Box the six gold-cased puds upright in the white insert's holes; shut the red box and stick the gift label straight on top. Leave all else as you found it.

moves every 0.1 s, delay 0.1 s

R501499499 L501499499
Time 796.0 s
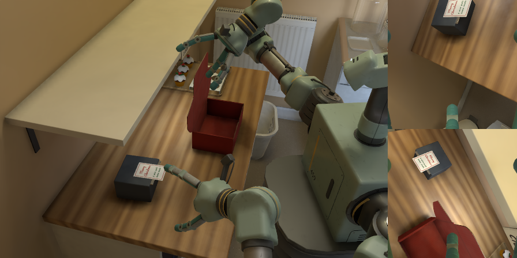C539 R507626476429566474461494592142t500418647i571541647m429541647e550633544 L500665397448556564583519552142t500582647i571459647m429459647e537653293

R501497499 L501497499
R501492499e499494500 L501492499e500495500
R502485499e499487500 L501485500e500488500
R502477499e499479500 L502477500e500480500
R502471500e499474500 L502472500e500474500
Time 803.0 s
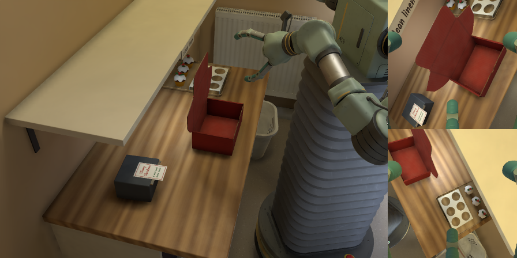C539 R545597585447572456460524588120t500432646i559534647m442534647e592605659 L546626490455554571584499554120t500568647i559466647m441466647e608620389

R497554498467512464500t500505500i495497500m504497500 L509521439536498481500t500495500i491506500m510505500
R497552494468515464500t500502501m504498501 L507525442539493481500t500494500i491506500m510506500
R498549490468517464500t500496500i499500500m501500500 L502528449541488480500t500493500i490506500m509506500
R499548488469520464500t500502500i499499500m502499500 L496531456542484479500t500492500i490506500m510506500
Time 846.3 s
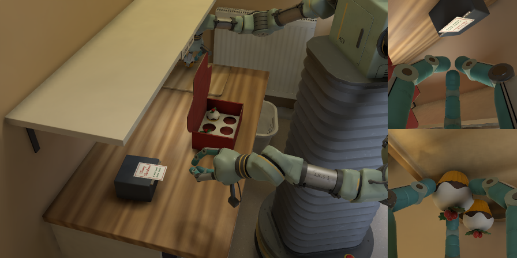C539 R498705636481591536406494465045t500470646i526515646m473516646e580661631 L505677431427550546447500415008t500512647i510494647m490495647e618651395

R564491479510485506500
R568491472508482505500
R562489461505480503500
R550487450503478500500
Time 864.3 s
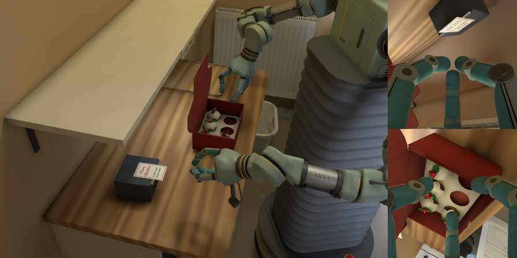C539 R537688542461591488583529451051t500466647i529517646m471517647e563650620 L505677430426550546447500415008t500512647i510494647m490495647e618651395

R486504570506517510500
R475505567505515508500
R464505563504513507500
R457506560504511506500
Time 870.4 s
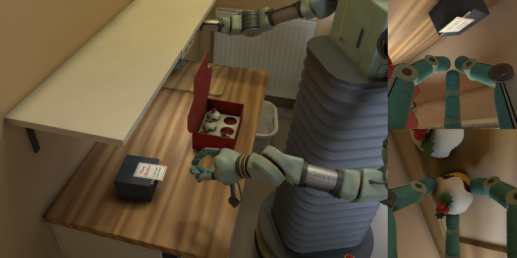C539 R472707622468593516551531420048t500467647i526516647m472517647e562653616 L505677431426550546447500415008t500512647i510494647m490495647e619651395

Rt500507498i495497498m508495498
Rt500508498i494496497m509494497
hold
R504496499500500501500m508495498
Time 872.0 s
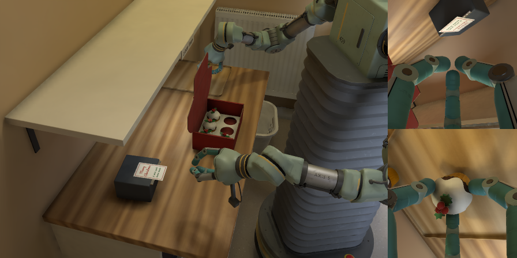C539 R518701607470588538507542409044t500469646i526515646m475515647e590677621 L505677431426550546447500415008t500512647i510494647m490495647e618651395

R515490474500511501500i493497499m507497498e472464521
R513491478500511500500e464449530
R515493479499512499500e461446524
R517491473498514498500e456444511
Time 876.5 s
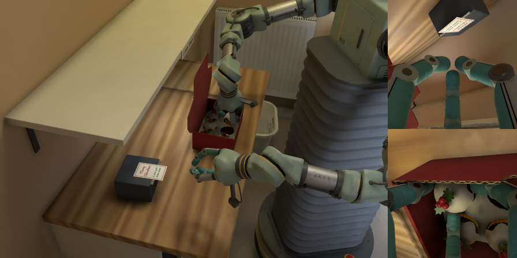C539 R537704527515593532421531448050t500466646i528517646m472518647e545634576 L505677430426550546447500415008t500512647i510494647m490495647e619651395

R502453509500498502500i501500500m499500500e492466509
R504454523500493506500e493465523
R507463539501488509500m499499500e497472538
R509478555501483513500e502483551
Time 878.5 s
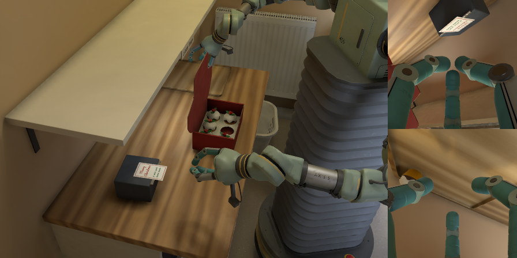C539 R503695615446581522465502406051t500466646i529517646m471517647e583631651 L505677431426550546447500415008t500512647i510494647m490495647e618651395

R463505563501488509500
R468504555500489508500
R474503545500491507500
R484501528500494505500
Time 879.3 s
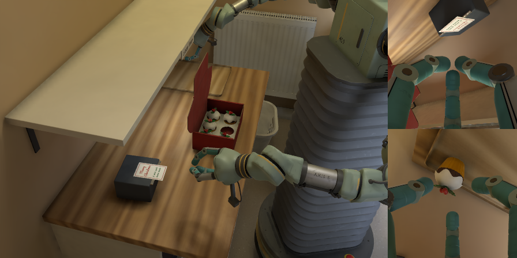C539 R489697637434574514480500402051t500466646i529517646m471517647e589629656 L505677431426550546447500415008t500512647i510494647m490495647e618651395

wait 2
Re499505498
R501499499e501512497
Re502518496
Re504521496
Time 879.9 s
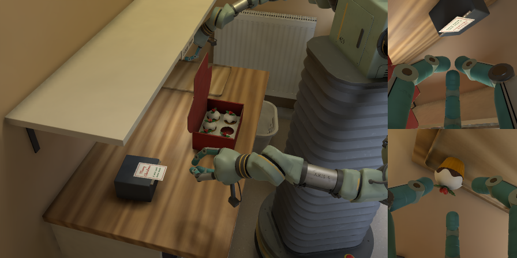C539 R489697637434574514480500402051t500466646i529517646m471517647e590632655 L505677431427550546447500415008t500512647i510494647m490495647e618651395

Re504522495
Re505523495
R501498500500500500500e505525493
Re504525492
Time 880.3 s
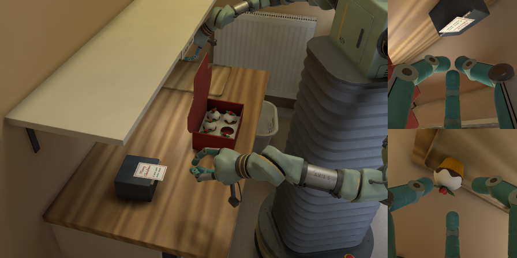C539 R489697637434574514480500402051t500466646i529517646m471517647e592639654 L505677431426550546447500415008t500512647i510494647m490495647e618651395

R501498500e504526491
Re504527489
Re504530487
Re504532485
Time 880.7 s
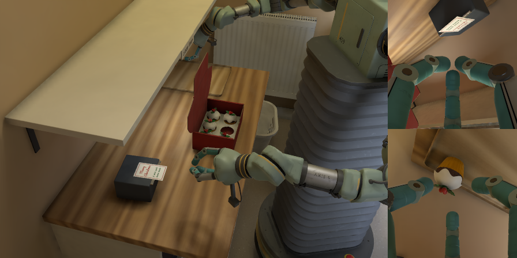C539 R489697637435574513480500402051t500466646i529517646m471517647e594647652 L505677431427550546447500415008t500512647i510494647m490495647e618651395

Re503533483
Re502534480
Re501534477
Re500535474
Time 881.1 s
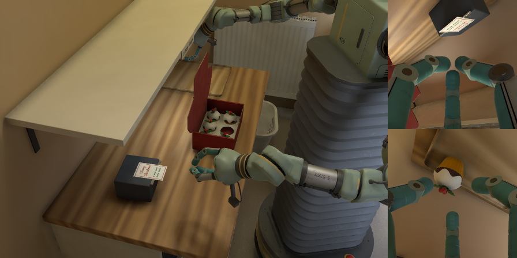C539 R489697637435574513480500402051t500466646i529517646m471517647e596657646 L505677431427550546447500415008t500512647i510494647m490495647e618651395

Re499531475
hold
hold
hold
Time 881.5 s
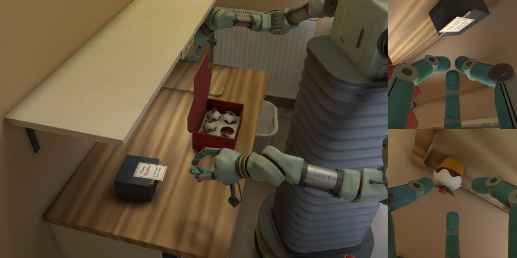C539 R489697637435575514480500402051t500466646i529517646m471517647e596665641 L505677431427550546447500415008t500512647i510494647m490495647e618651395

hold
R493503504499500494500t500496500i503502500m496502500
R484508508497500488500t500494500i505503500m494503500
R478512509496500482500
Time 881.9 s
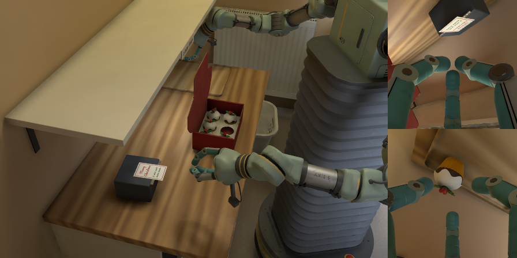C539 R488698638437576513479500402055t500464646i531518646m469518647e593663639 L505677431426550546447500415008t500512647i510494647m490495647e618651395

R477514508495500479500
R479515506495500478500
R481514504495500478500
R484512503496500481500
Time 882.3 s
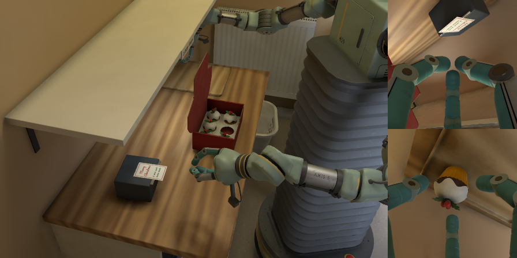C539 R481704640456589509479500402063t500460646i534520646m465520647e575656631 L505677431427550546447500415008t500512647i510494647m490495647e618651395

R489508502497500485500
R495504501
hold
hold
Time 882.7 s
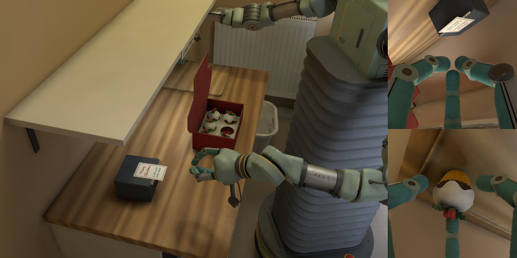C539 R477707641471595506480500402063t500460646i534520646m465520647e564648623 L505677431427550546447500415008t500512647i510494647m490495647e619651395

hold
hold
hold
hold
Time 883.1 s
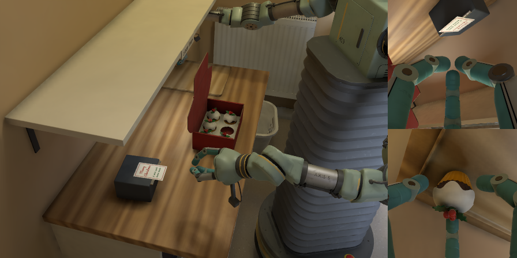C539 R477707641471596506480500402063t500460646i534520646m465520647e563648623 L505677431427550546447500415008t500512647i510494647m490495647e619651395

hold
R503498498
R503498497
hold
hold
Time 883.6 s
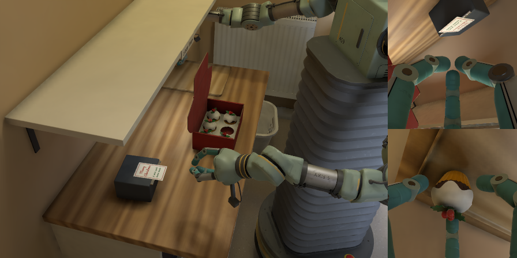C539 R477707640471596506479500402063t500460646i534520646m465520647e564649623 L505677431426550546447500415008t500512647i510494647m490495647e619651395

hold
Rt500504500i497498500m504498500
Ri496498500
Rt500504501m505497500
R502498500t500504501i496498501m505497500
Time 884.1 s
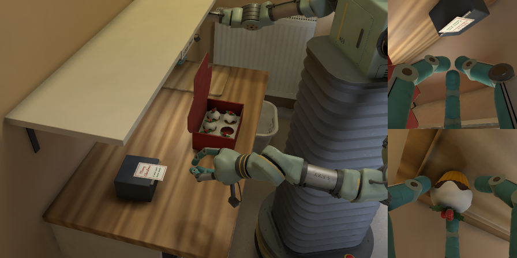C539 R477707640471596506479500402056t500464646i531518646m469518647e564649623 L505677431427550546447500415008t500512647i510494647m490495647e619651395

Rt500505500i497498500m505497500
Rt500506500i496497500m505497500
Rt500501500i496497500m501500500
Ri496497500
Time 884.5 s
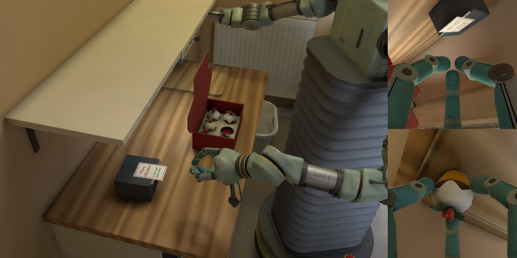C539 R477707641471596506479500402048t500468647i527516647m472517647e564649623 L505677431426550546447500415008t500512647i510494647m490495647e619651395

Rt500500499i496498500m500500499
Rt500505498i497499499m505497498
Rt500509498i494497498m509494497
hold
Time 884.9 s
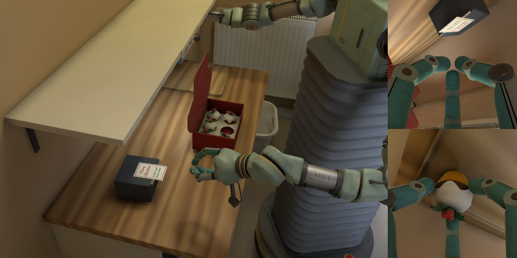C539 R477707641471596506479500402046t500469646i525515647m472517646e564649623 L505677431426550546447500415008t500512647i510494647m490495647e619651395

Ri494496498
R503496499501500503500t500506498
R505494499502500508500
R513492497503498513500
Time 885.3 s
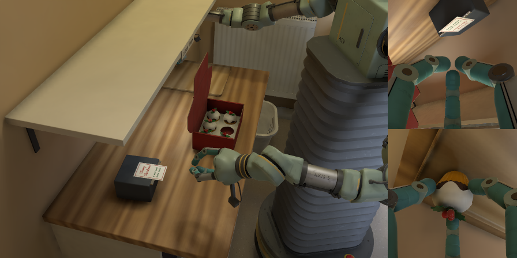C539 R477707640468595507479500402045t500470647i526515647m473516646e566650624 L505677431427550546447500415008t500512647i510494647m490495647e619651395

R525490494502496515500
R543491489501492514500
R558492485500489510500
R568494481500486508500e573512543
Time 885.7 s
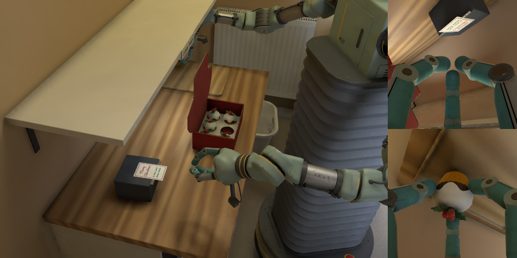C539 R488704638454589506486500401044t500470646i526515647m473516646e585660637 L505677431427550546447500415008t500512647i510494647m490495647e619651395

R571495479500485506500e572503540
R572495478500485505500e571495537
R571494477500484505500e567488533
R566492470500483504500e558485527
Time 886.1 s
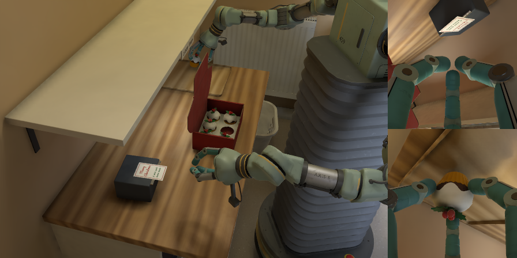C539 R510703632448585499502500400044t500470646i526515647m474516646e609659651 L505677431427550546447500415008t500512647i510494647m490495647e618651395

R559490461500481503500i493497497e545486520
R546487450501480501500e523488512
R533485441501479498500e501492505
R523483435501479497500e483496499
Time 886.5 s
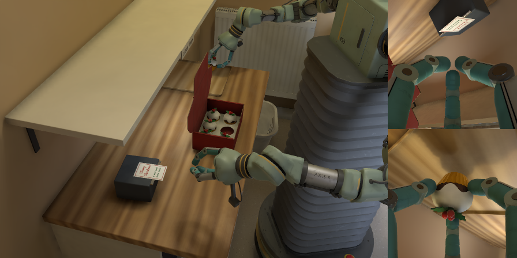C539 R527700617447584488523501403044t500470646i525515646m474516646e620655656 L505677431426550546447500415008t500512647i510494647m490495647e618651395

R517482433502479496500e471500494
R515482432502479496500e465505489
R514481432502479496500e460508485
R515481432501479496500e456511479
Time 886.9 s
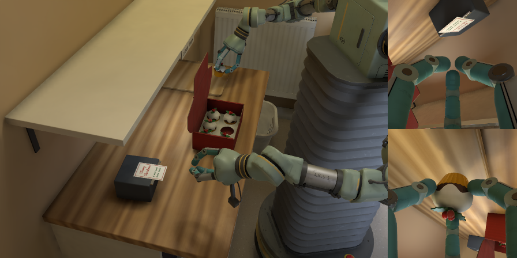C539 R532694595455587479545502411043t500470646i525515646m474516646e611656653 L505677431427550546447500415008t500512647i510494647m490495647e618651395

R515481432501479496500e453512474
R515482431502479496500e449512469
R513482431502479497500e446511463
R511483430502479497500e443509457
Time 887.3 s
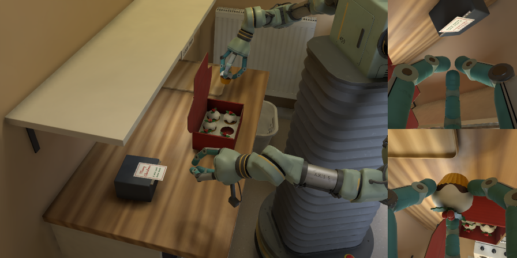C539 R537689572465589471565501424043t500470646i524515646m474516646e595659644 L505677431426550546447500415008t500512647i510494647m490495647e618651395

R508485430503478496500e441507451
R503489429504478496500e440505443
R497492429505479496500e442502437
R493495428505479497500i495496498m507496498e446500432
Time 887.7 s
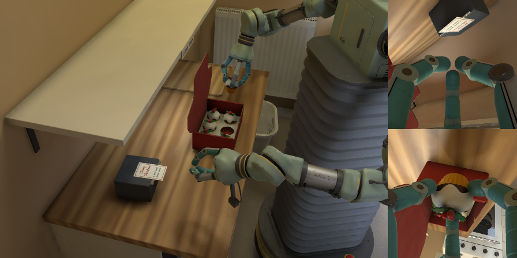C539 R539686549476592468581501442043t500470646i524515646m474515646e576661627 L505677431426550546447500415008t500512647i510494647m490495647e618651395

R491497428505479497500e452498429
R490498428506479497500e457496427
R490501430506480497500e465495426
R491511440505483497500e479503434
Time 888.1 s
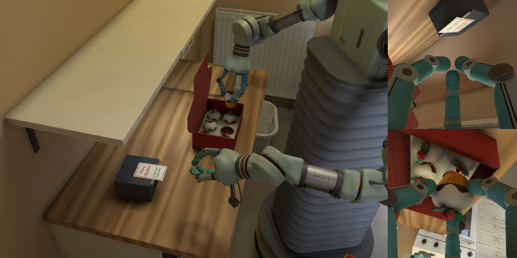C539 R536685525487594470593500462043t500470646i525514646m474516646e561660604 L505677430427550546447500415008t500512647i510494647m490495647e618651395

R494525453504486498500e496515446
R497538472e512527464
R499544487e521533479
R500541498e523530490
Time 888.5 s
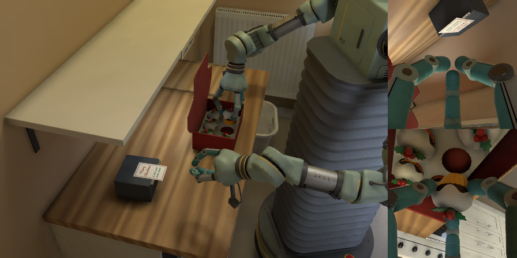C539 R534696513493596472597500474043t500470646i525514646m474516646e562666590 L505677430426550546447500415008t500512647i510494647m490495647e618651395

R501534501e520524494
R501524502e515517496
R501517501
hold
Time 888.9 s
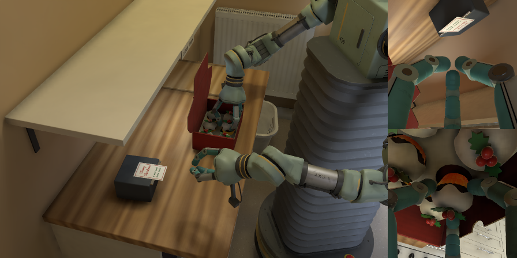C539 R534706513493596472597500474043t500470646i525514646m474516646e568673589 L505677430426550546447500415008t500512647i510494647m490495647e618651395

R502505501500500500500
hold
hold
Ri494498498m505495498
